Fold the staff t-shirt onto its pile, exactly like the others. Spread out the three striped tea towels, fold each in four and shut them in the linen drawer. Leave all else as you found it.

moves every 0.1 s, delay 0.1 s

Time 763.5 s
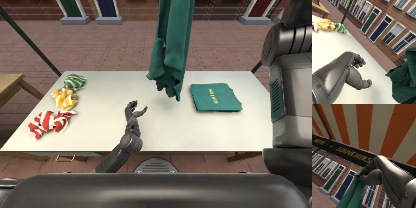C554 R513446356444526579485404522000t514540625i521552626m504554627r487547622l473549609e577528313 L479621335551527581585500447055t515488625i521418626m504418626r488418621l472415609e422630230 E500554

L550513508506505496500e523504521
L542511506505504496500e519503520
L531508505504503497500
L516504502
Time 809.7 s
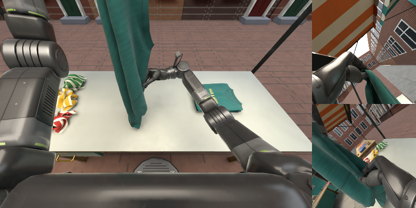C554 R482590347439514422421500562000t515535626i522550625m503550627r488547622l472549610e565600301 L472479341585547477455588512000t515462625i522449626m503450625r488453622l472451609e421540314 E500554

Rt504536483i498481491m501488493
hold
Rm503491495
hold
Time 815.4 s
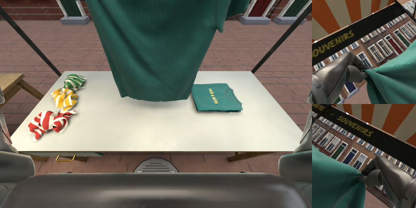C554 R552486359465557574476418552000t515538625i521550626m504547626r488547622l472549610e613545294 L444486359534557574476582448000t515462625i522449626m503450625r488453622l472451609e384545293 E500554

hold
hold
hold
hold
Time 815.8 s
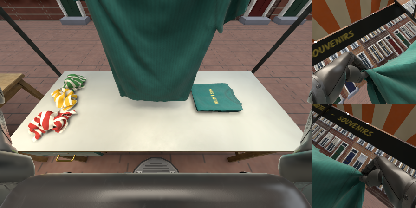C554 R552486359465557574476418552000t515538625i521550626m504547626r488547622l472549610e613545294 L444486359534557574476582448000t515462625i522449626m503450625r488453622l472451609e384545293 E500554

hold
L501499498
hold
hold
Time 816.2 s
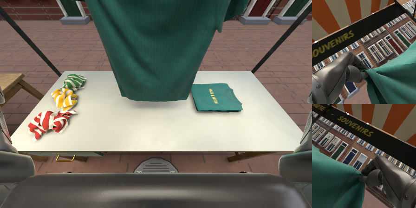C554 R552486359465557574476418552000t515538625i521550626m504547626r488547622l472549610e613545294 L444486359534557574476582448000t515462625i522449626m503450625r488453622l472451609e384545293 E500554

hold
E500498
E500482
E500456
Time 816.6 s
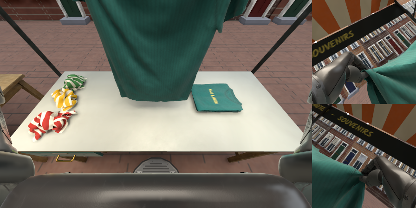C554 R552486359465557574476418552000t515538625i521550626m504547626r488547622l472549610e613545294 L444486358534557574476582448000t515462625i522449626m503450625r488453622l472451609e384545293 E500554

E500433
E500429
E500448
hold
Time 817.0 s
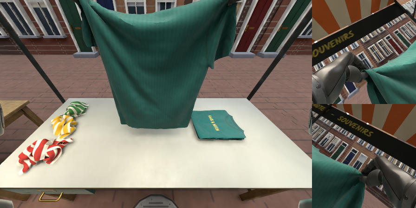C539 R553491356465557574476418552000t515538625i521550626m504547626r488547622l472549610e613550291 L444491355535557574476582448000t515462625i522449626m503450625r488453622l472451609e384551290 E500539

hold
hold
hold
hold
hold
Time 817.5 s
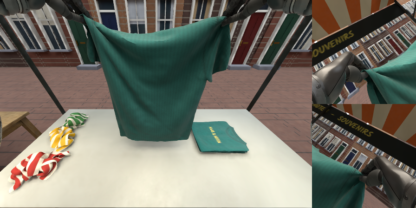C535 R553492355465557574476418552000t515538625i521550626m504547626r488547622l472549610e613552290 L444493355535557574476582448000t515462625i522449626m503450625r488453622l472451609e384552290 E500535

hold
hold
hold
hold
hold
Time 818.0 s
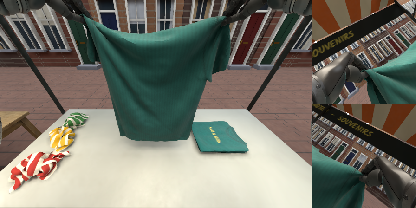C535 R553492355465557574476418552000t515538625i521550626m504547626r488547622l472549610e613552290 L444493355535557574476582448000t515462625i522449626m503450625r488453622l472451609e384552290 E500535

hold
R505499506501500500500 L505498494
R511499514 L511498490
R517499521502500501500 L518499486500499500500
R520499525503500502500 L522499484500498500500
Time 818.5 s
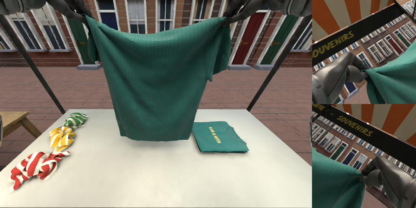C535 R556492359465557575476418551000t515538625i521550626m504547626r488547622l472549610e613552291 L447492353535557574476582448000t515462625i522449626m503450625r488453622l472451609e385551290 E500535

R521500527503500502500 L524499483
R521500527503500501500 L524498483500499500500
R520500528504501501500 L525498484500499500500
R518499527504501502500 L525499485
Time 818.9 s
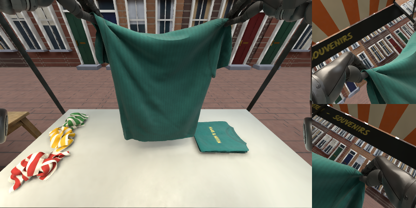C535 R565493373464552577478415547000t515538625i521550626m504547626r488547622l472549610e611555292 L458492346533557575477582448000t515462625i522449626m503450625r488453622l472451609e389547294 E500535

R517499526503500502500 L526499486500499500500
R517499526503500501500 L527499487500498500500
R516499525503500501500 L528499488e516485509
R516498525504500501500 L529499488
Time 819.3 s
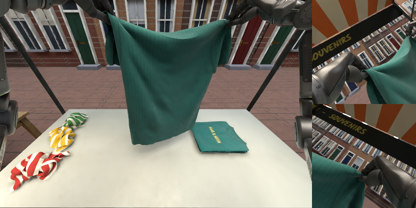C535 R572493384463548579480412544000t515538625i521550626m504547626r488547622l472549610e608555295 L470493341531557576478582447000t515462625i522449626m503450625r488453622l472451609e395542298 E500535

R514499524504500501500 L529499489
R513500524503499501500 L529500490
R513500524503499502500 L530500490
R513501524503499502500 L531501491
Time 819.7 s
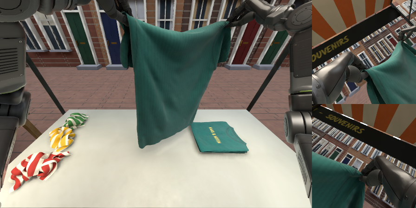C535 R578493395461544581481410540000t515538625i521550626m504547626r488547622l472549610e603554299 L483493337531557576478582447000t515462625i522449626m503450625r488453622l472451609e404538302 E500535

R512502524503499501500 L532502491
R511502523503499501500 L533502492
R511502523503499501500 L534501492
R510501522503499501500 L533502493
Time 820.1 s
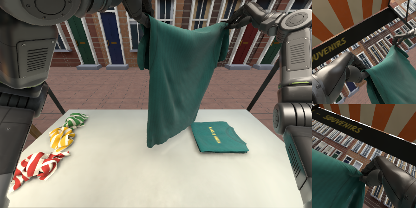C535 R584495406458540581482408536000t515538625i521550626m504547626r488547622l472549610e596548303 L497494335531557576478582447000t515462625i522449626m503450625r488453622l472451609e415533306 E500535

R507501518503499501500 L527502494e522490503
R503501511 L519501495
R500500504 L509500497
R498498500
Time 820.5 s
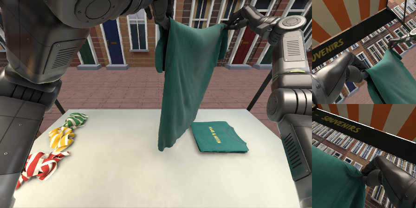C535 R586495412457537582483407533000t515538625i521550626m504547626r488547622l472549610e590540304 L506495333531557576478582447000t515462625i522449626m503450625r488453622l472451609e422529307 E500535

L498499498
L498499498500500500500
hold
hold
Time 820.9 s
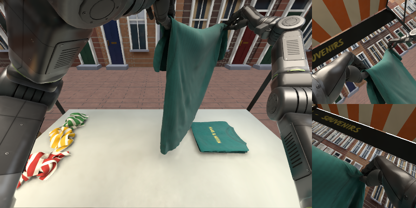C535 R586495412457538582483407533000t515538625i521550626m504547626r488547622l472549610e590540304 L506495333531557576478582447000t515462625i522449626m503450625r488453622l472451609e423530307 E500535

hold
R498498497 L498498498
R497498497 L497498498
hold
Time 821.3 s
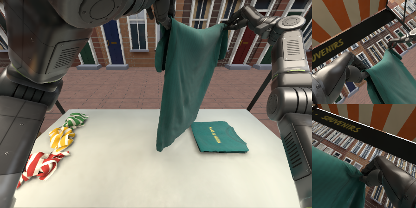C535 R586495412457538582483407533000t515538625i521550626m504547626r488547622l472549610e590540304 L506495333531557576478582447000t515462625i522449626m503450625r488453622l472451609e422529307 E500535

hold
hold
hold
B499498502
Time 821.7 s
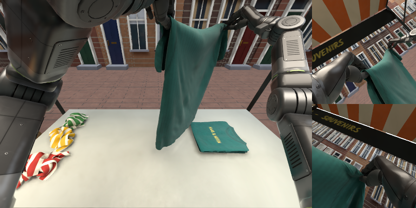C535 R586495412457538582483407533000t515538625i521550626m504547626r488547622l472549610e590540304 L506495333531557576478582447000t515462625i522449626m503450625r488453622l472451609e422530307 E500535

B496494506
B493487513
B489479520
B485472527
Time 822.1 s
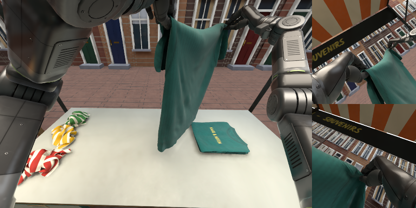C535 R586495412457538582482407533000t515538625i521550626m504547626r488547622l472549610e592541304 L506495333531557576478582447000t515462625i522449626m503450625r488453622l472451609e424529306 E500535

B481466534
B479460539
B476455544
B474450549
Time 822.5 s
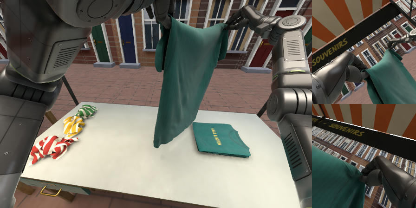C535 R586495412457538582482407533000t515538625i521550626m504547626r488547622l472549610e590541304 L506495333531557576478582447000t515462625i522449626m503450625r488453622l472451609e422529310 E500535

B472446554
B471443556
B470441558
B469439559
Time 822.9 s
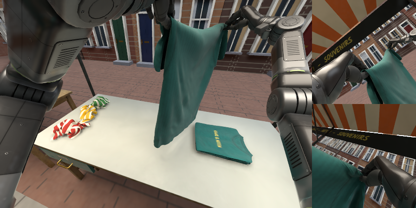C535 R586495412457538582483407533000t515538625i521550626m504547626r488547622l472549610e589540304 L506495333531557576478582447000t515462625i522449626m503450625r488453622l472451609e422530311 E500535

B469438560
B469439560
B469440559
B470442557
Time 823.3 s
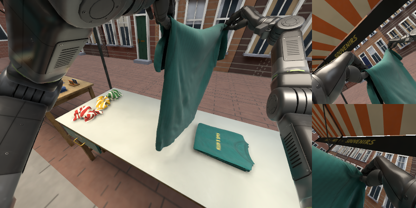C535 R586495412457538582483407533000t515538625i521550626m504547626r488547622l472549610e590540305 L506495334531557576478582447000t515462625i522449626m503450625r488453622l472451609e422530307 E500535

B472445554
B474448551
B476453546
B477457542
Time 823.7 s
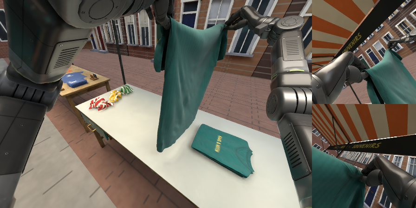C535 R585495412457538582483407533000t515538625i521550626m504547626r488547622l472549610e589540305 L506495334531557576478582447000t514462625i522449626m503450625r488453622l472451609e422530308 E500535

B480463536
B484470530
B487476524
B490483517
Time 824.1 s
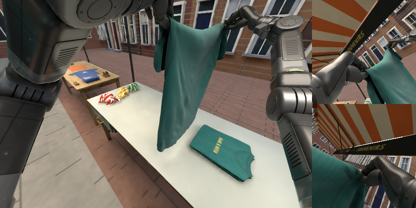C535 R585495412457538582483407533000t515538625i521550626m504547626r488547622l472549610e589540305 L505495334531557576478582447000t514462625i522449626m503450625r488453622l472451609e421530308 E500535

B494490510
hold
hold
B500500500
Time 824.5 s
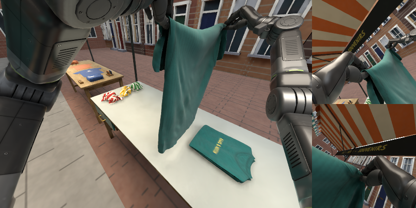C535 R585495412457538582483407533000t515538625i521550626m504547626r488547622l472549610e589540305 L505495334531557576478582447000t514462625i522449626m503450625r488453622l472451609e421530307 E500535

E495502
E474510
E444522
E419532
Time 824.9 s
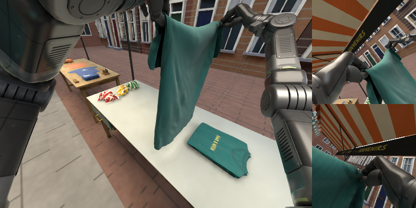C536 R575495417452538579481407532000t515538625i521550626m504547626r488547622l472549610e586540310 L500494334526557578481582446000t514462625i522449626m503450625r488453622l472451609e418529303 E497536

E413535
E430528
hold
hold
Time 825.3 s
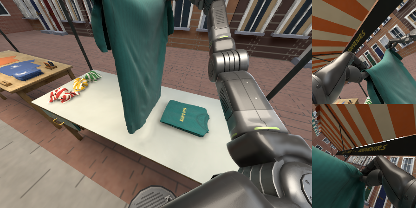C545 R504492433428538558471407524000t515538625i521550626m504547626r488547622l472549610e552537336 L463491329498557582501582443000t514462625i522449626m503450625r488453622l472451609e397526271 E476544

hold
hold
hold
hold
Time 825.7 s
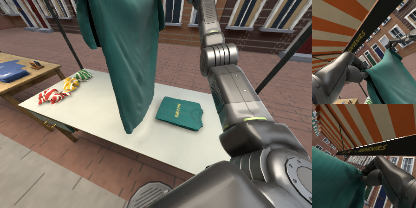C545 R500492433426538556470407523000t515538625i521550626m504547626r488547622l472549610e549537338 L461491328496557582502582443000t514462625i522449626m503450625r488453622l472451609e396526269 E475545

hold
hold
hold
hold
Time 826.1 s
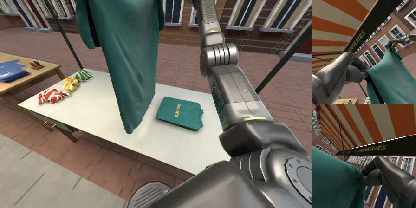C545 R500492433426538556470407523000t515538625i521550626m504547626r488547622l472549610e549537338 L461491328496557582502582443000t514462625i522449626m503450625r488453622l472451609e396526269 E475545

hold
hold
hold
hold
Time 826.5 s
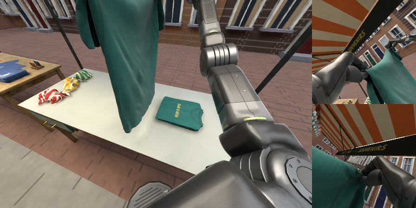C545 R500492433426538556470407523000t515538625i521550626m504547626r488547622l472549610e549537338 L461491328496557582502582443000t514462625i522449626m503450625r488453622l472451609e396526269 E475545

hold
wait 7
R499505497500501500500 L499506498
R499513497500503499500 L499514497
R499522498499504499500 L499522498
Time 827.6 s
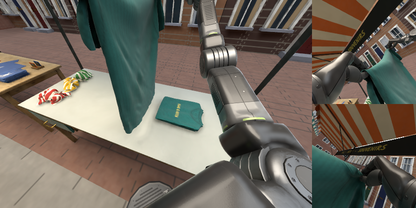C545 R500494433428538558470408524000t515538625i521550626m504547626r488547622l472549610e551542339 L461494328496557582502582443000t514462625i522449626m503450625r488453622l472451609e396528269 E475545

R498524498499504499500 L500525498
R497525498499504499500 L500526498
R497524498500505499500 L499525497
R496524498500505499500 L498524498
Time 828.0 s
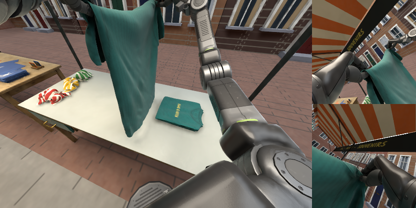C545 R499505433432540562470408527000t515538625i521550626m504547626r488547622l472549610e555555339 L461505328496557582502582443000t514462625i522449626m503450625r488453622l472451609e393535270 E475545

R494522498500504499500 L496523499
R488521500500504500500 L490522501499499500500e490516495
R484520503500504500500 L484521503499498499500e487515491
R480520504500504500500 L481520504500497499500
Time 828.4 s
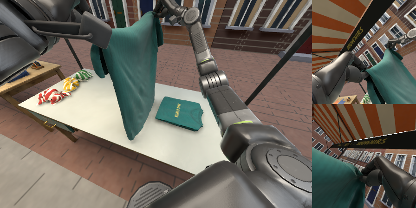C545 R496514434436541565472409529000t515538625i521550626m504547626r488547622l472549610e556562338 L458514329495558582503582443000t514462625i522449626m503450625r488453622l472451609e391540269 E475545

R480519504500504500500 L481520505500497500500
R481519504500504500500 L482519505499498500500
R482518503501505500500 L483518505499498500500
R482518503500505500500 L482518504499497500500
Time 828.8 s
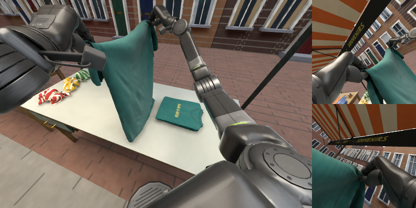C545 R488524437441541570474409531000t515538625i521550626m504547626r488547622l472549610e552568338 L450524332492558581506581442000t514462625i522449626m503450625r488453622l472451609e385549264 E475545

R481517504500504500500 L481518504499497500500
R480517504500504500500 L481518504499498500500
R480518504500504500500 L481517505499498500500
R479517504500504500500 L481517505499498500500
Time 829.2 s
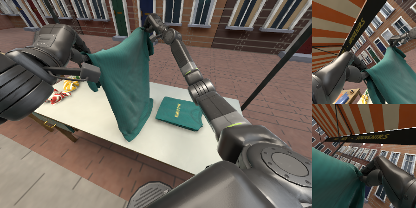C545 R481531439444541572475409532000t515538625i521550626m504547626r488547622l472549610e547571338 L443531334490559580507581441000t514462625i522449626m503450625r488453622l472451609e381555260 E475545

R480516505501504500500 L480516506499497500500e490512486
R480515505501505500500 L480516506499497500500e491509486
R480515505500505500500 L481515505499497499500
R482512504 L484512504499498499500
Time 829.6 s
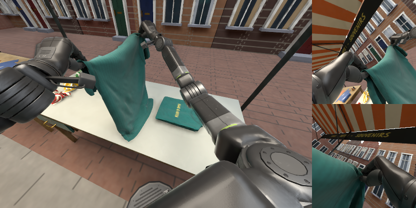C545 R472539443449540576478409534000t515538625i521550626m504547626r488547622l472549610e537573336 L434539338487561578510579440000t514462625i522449626m503450625r488453622l472451609e377561254 E475545

R487508503500502500500 L487508503499499500500
L494503501
R499500499500501500500
R501498498
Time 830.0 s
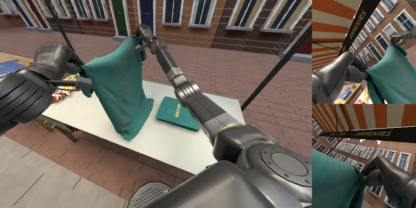C545 R469541444451541577478409534000t515538625i521550626m504547626r488547622l472549610e534573336 L431542339486562577511579439000t514462625i522449626m503450625r488453622l472451609e376562251 E475545

hold
hold
hold
hold
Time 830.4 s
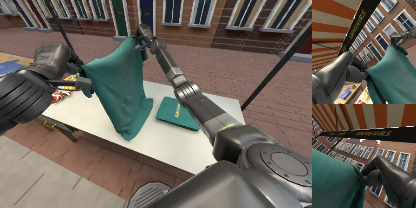C545 R469542444451541577478409534000t515538625i521550626m504547626r488547622l472549610e533573336 L431541339486562578511579439000t514462625i522449626m503450625r488453622l472451609e376562251 E475545

hold
L501499499
hold
hold
